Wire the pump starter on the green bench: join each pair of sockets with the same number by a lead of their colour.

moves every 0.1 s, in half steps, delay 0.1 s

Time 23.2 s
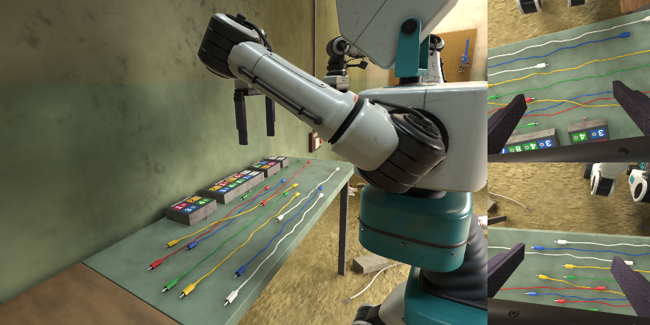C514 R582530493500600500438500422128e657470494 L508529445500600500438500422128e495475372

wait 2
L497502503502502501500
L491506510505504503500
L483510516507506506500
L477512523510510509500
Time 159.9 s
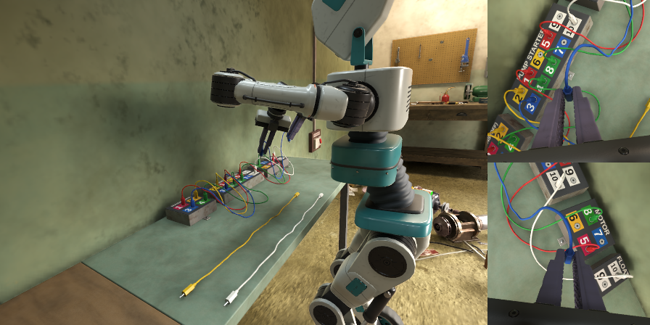C514 R550557593446584509475474593013e662503592 L513557527468585543595528516013e490493436

R435520572485522519500e470492511 L472522598527484491500
R428522568480516520500 L467524593531490486500
R425522565476510520500 L461524583531494484500e492550490
R427524557474506520500 L458524572529498483500e492548485
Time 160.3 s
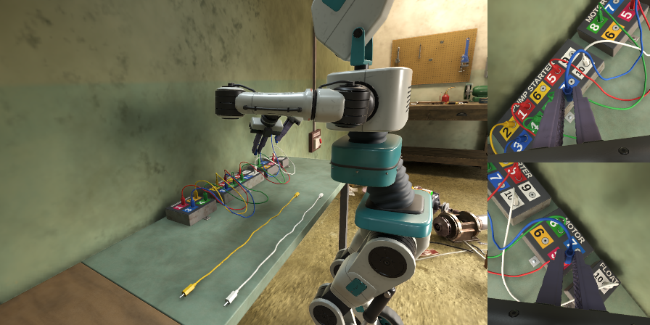C514 R534563608435576501488488599013e653502595 L506562547474577558595512527013e490503441

R439528544477504517500e469504508 L461532554525500484500e495550480
R452538531482500512500e456520511 L467542537520500487500
R471552517488500507500e462526509 L478554519514500493500
R484560506493500504500e477522502 L488562507507500498500
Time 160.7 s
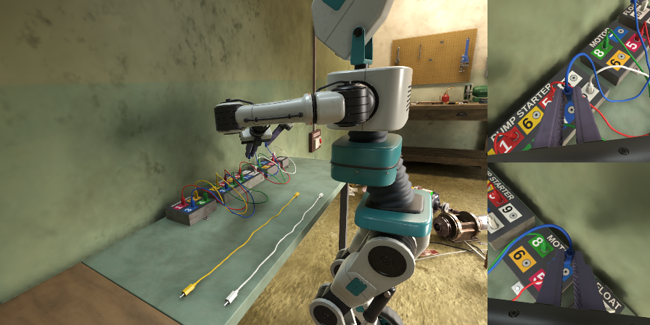C514 R525571614430571493489499599013e643506597 L500571555480571568596501528013e490514438

R494556500 L496560501502500499500
R501552498 L498552499
R501538498 L501538498
R500522500 L499524498
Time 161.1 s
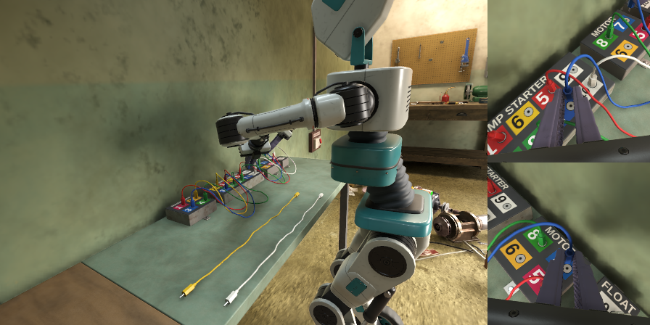C514 R525582614429570492489500599013e640510597 L500582555480570568596500528013e491521438

R500510500 L498512499
L500504500
hold
hold
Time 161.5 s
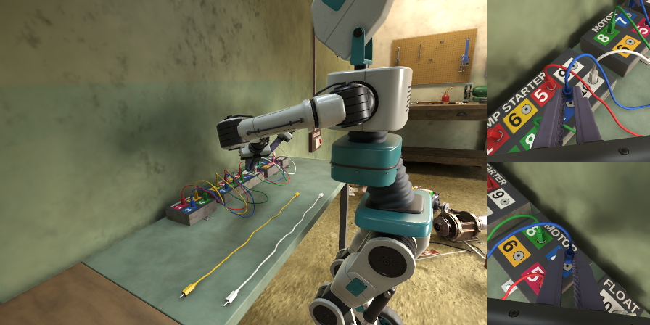C514 R525583614429570492489500599013e640510597 L500583555480570568596500528013e491522438

hold
hold
hold
hold
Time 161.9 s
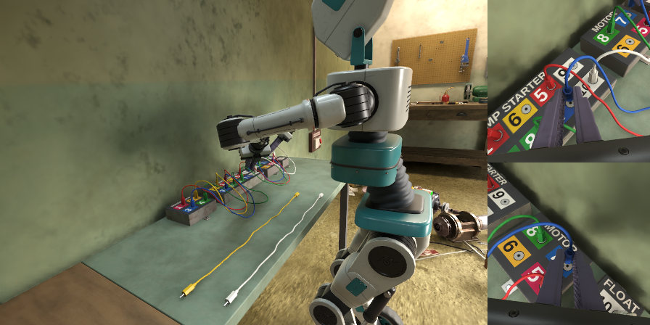C514 R525583614429570492489500599013e640510597 L500583555480570568596500528013e491522438

hold
hold
hold
hold
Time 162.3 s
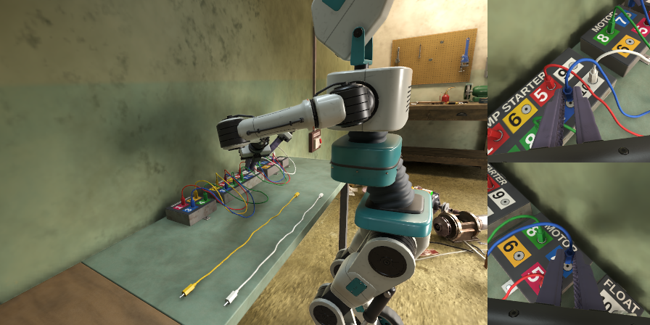C514 R525583614429570492489500599013e640510597 L500583555480570568596500528013e491522438

hold
hold
R500504500 L500504500
R500508500 L500508500
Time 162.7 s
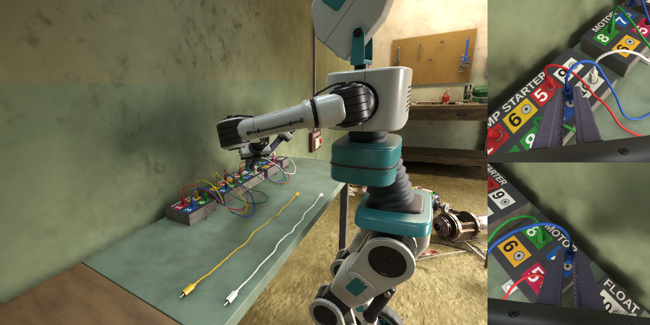C514 R525584614429570492489500599013e640511598 L500584555480570568596500528013e491522438

R499512502 L499512502
R499516502 L498514501
R499518502 L498516499
R502518501 L501518498
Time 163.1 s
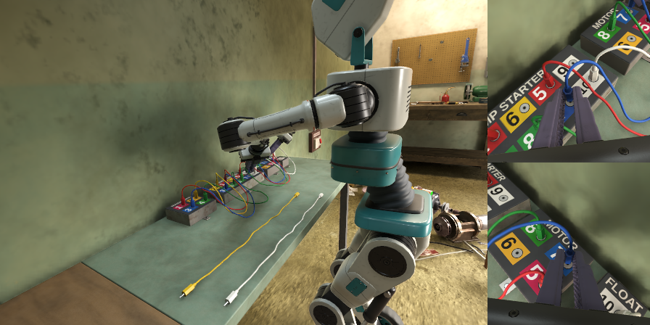C514 R525587614429570492489500599013e639512597 L500587555480570568596500528013e491524438

R504524499501500498500 L501524496498500499500e503506505
R506532500500500494500 L502534494494500498500e502504507
R508540500500500492500 L502540492493500496500
R510548501501500490500 L503548490489498495500
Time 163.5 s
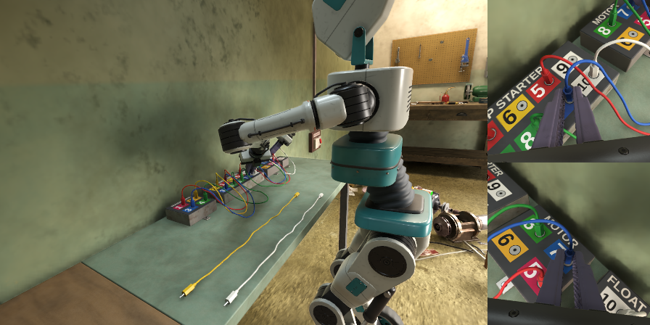C514 R525590614429570493489499599013e638513597 L500590555480570569596500527014e492525439

R510546501499500489500 L503544490
L503546490
R508534500498500491500 L502534492491500495500
R506522500500498494500 L502520494493500496500
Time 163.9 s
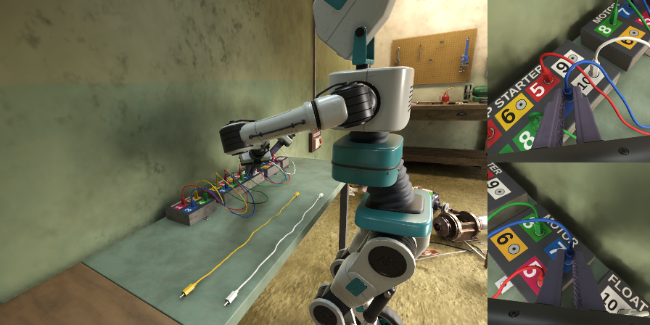C514 R525590614429570493490499599013e638514597 L500590555480570569596500528013e492526439

R502510499499498496500 L501508498496500499500
R501500498499500498500 L500500500498500499500
R501498498498500499500 L500498500
hold
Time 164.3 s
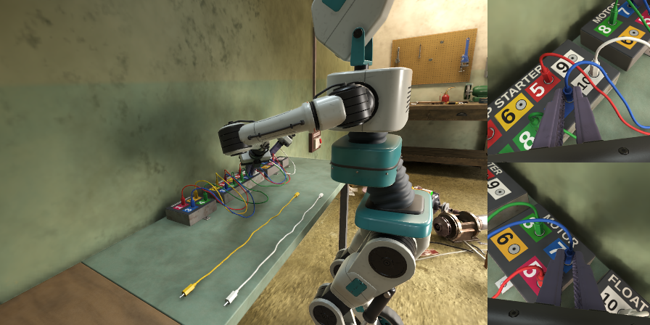C514 R525590614429570492489500599013e639514597 L500590555480570569596500528013e492526438

L500496500
hold
R501498498500500500510 L500498500500500500510
R501498498500500500509 L500498500500500500509
hold
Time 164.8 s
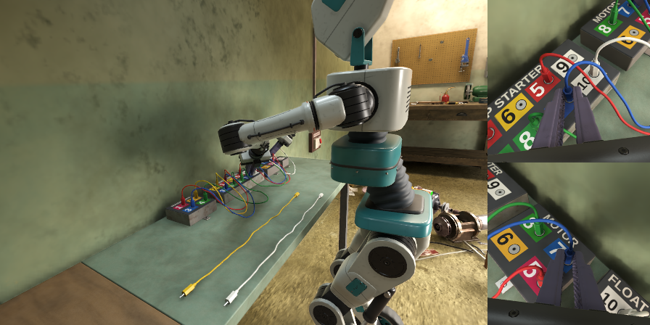C514 R525590614429570493490500599013e639514597 L500590555480571568596500528013e492526439

hold
hold
hold
R502498501 L499500498
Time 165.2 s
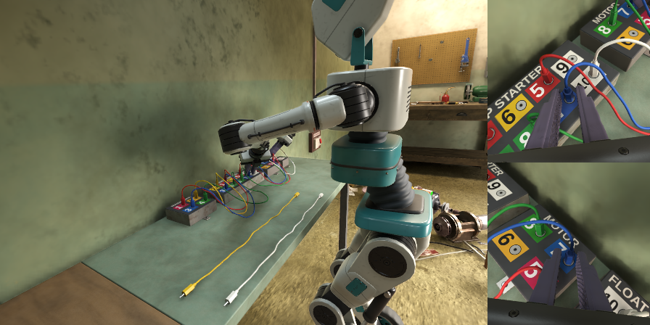C514 R525589614429570492489500599022e639514597 L500589555480570568596500528022e492525439

R508492502 L502494492
R516486502 L504484485
R529472501 L507472473e490480477
R538460504 L510460461e487470470
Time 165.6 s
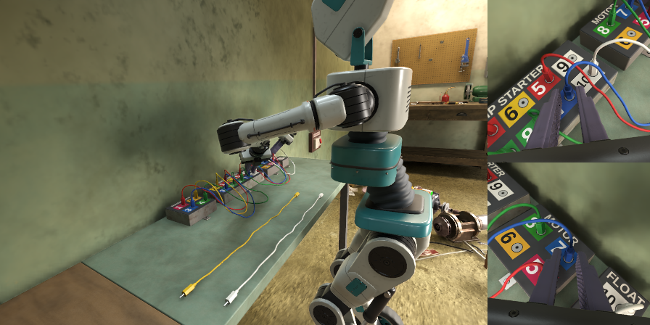C514 R528586615429570492490500599022e643512597 L501586551480570568596500528022e490523435

R544446506502498499500 L512446456498500501500
R545436502503496495500 L512438456494502500500
R536434495505494489500 L508436455487506501500
R526438488506492485500 L500438452481508503500
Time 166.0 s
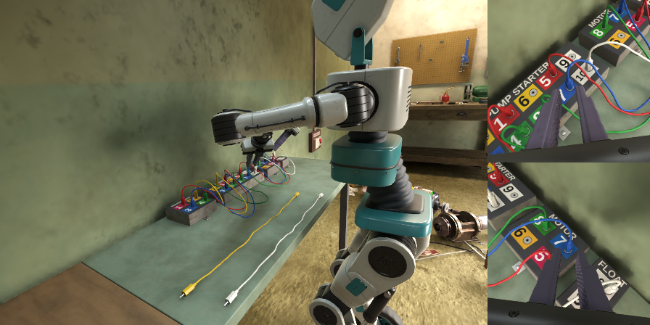C514 R538572615432573493487498599022e653507595 L503572541481573565597502526022e488514428

R514452471510490480500 L492452444476510504500
R508468455512488478500e493490504 L485468432472512505500e498440468
R505484441513488476500e480476505 L475488415472512505500e500452452
R506498433513488476500 L473502402470512504500
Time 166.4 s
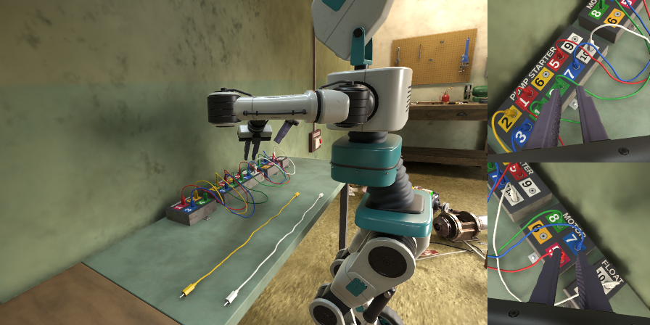C514 R541565606445584495478492597022e651503596 L500565526483584552598510517022e487501420

R503500428513486476500 L472512395470512504500
R507506429513486476500 L473516393470514504500
R506506431513488476500 L470518395470512504500
R507508429513488476500 L470522395470512504500
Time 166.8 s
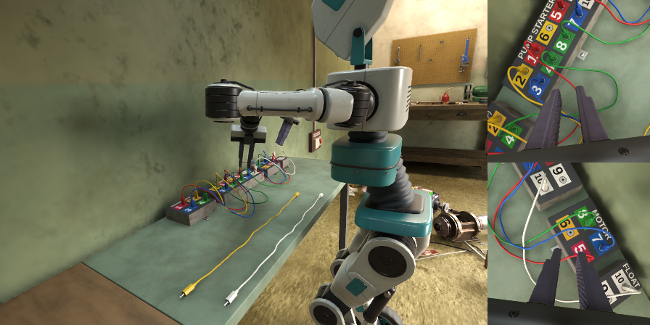C514 R542565588463593500465486593022e643498597 L493568499484594531599516503022e489499407

R507512429513488476500 L468524394470512504500e512490449
R507516429513488476500e434474501 L468524394472512505500
R507522429513486476500e426474497 L470522395472512505500
R506524431512486478500e418478490 L470522395470512504500
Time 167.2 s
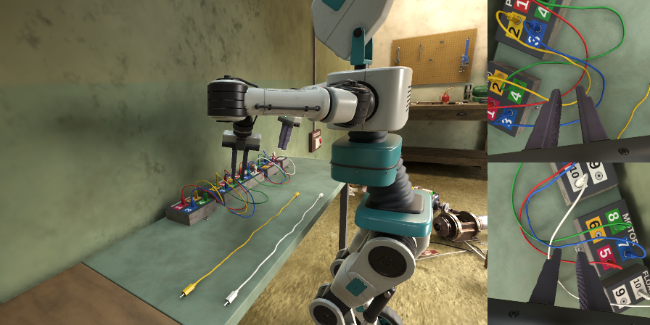C514 R544569574478597507455484588022e628493597 L488573478483598514598518491022e492498394

R506526431513488476500 L470522395469512506500
R506524431513488476500 L468520394469512506500
R506526431513488476500 L468520394470512504500
R506524431512488478500 L468520396472510505500
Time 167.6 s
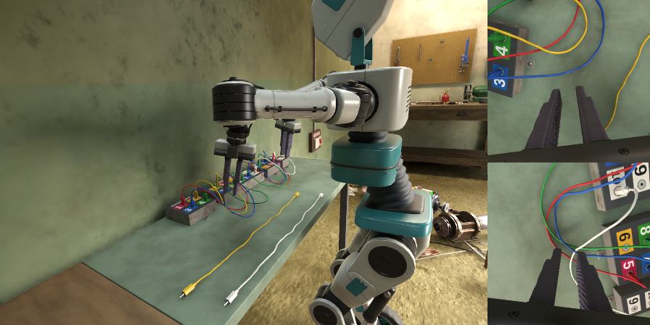C514 R545574559495599516444484581022e607490592 L481577455480598494596518477022e496500385

R506524431512488478500 L470520395472510505500
R506524431513488476500 L470518395471512507500
R506522431513488476500 L470518397469512506500
R506522431513488476500 L468518396470512504500e524504465
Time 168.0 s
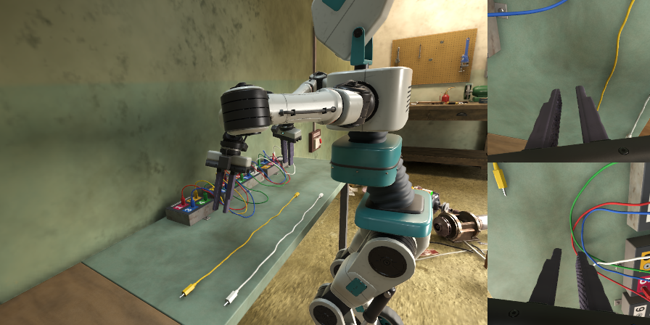C514 R547580544510596526434486574022e586491580 L474582431475593474592515465022e501503375

R506522431512488478500 L468518396472512505500
R504522431512488478500 L468518396472512505500
R504522433513488476500 L470518395469512506500
R506522433513488476500 L470516397471512507500
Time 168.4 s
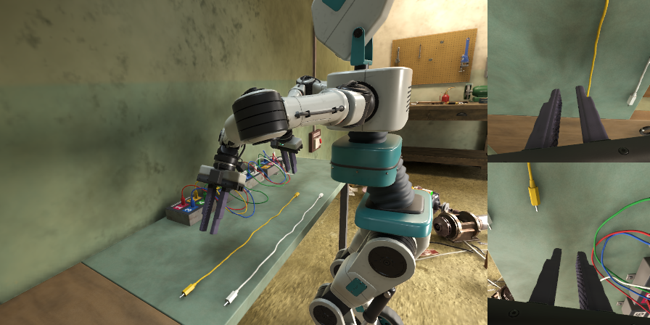C514 R548585528524590538426492566022e568496563 L468586407469585457588509454022e508506367

R505522435512488478500 L469516400472512505500
R504522439512488480500 L469518407474510505500
R501524449509490484500 L475520423478508504500
R502522461506492487500 L483518441484508504500
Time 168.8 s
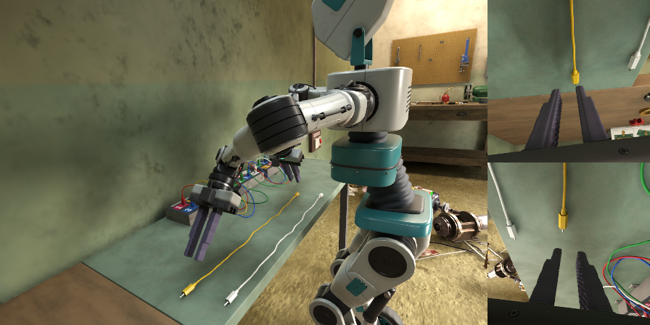C514 R549590515533581548420498559022e558504543 L461590387462574444584502446022e514508362

R502518478504496493500 L491514464489504503500
R501514488 L496512484
R499510496500498500500 L497508497
L498502499500502500500
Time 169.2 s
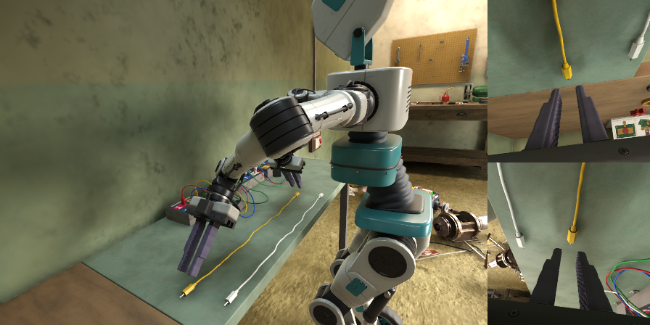C514 R549593511535579550418500557022e556507538 L460593382460571442583500444022e514509361

L500500500
hold
hold
R500506500 L500508500
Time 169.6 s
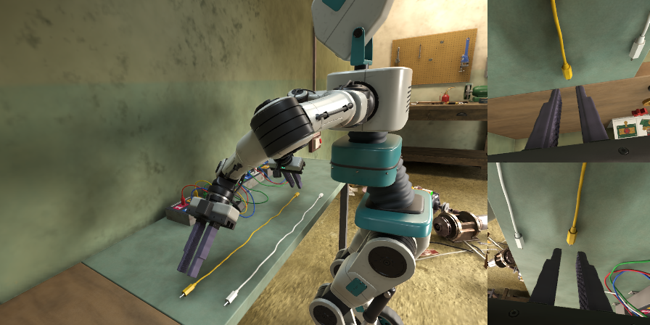C514 R549593511535579550418500557022e556507538 L460593382460571442582500443022e515509361

R500516500 L501516498
R498528501e501526498 L501526498
R498534501e503540503 L500534500
R498532499e502538499 L501534498
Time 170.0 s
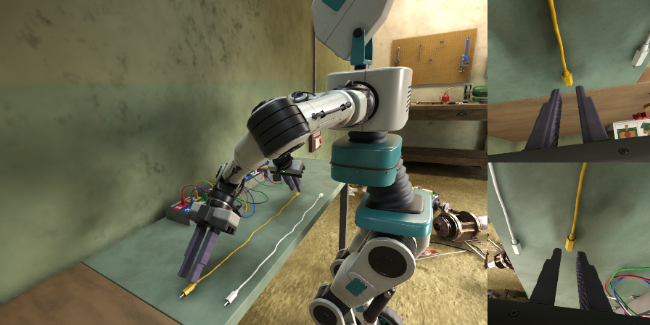C514 R549598512535579550418500557022e557513538 L460598381460571442582500443022e512509363

R498528499e504530501 L500528500
R500520500 L502518501
R500512500 L500510500
hold
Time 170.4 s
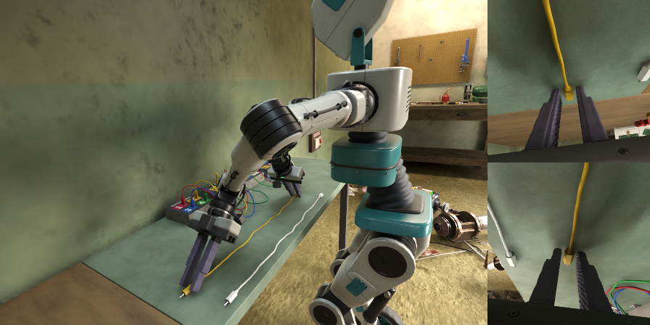C514 R549603511535579550418500557022e557517537 L460603381460571442582500443022e510510365

L500502500
R500500500500498500478 L500502500500498500478
hold
R500500500500500500500
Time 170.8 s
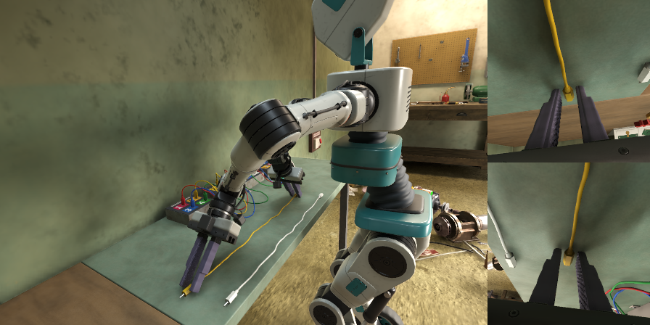C514 R549603511535579551417500556022e557517537 L460603381460570441583500444019e510510365

hold
hold
hold
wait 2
R500492500 L500494500
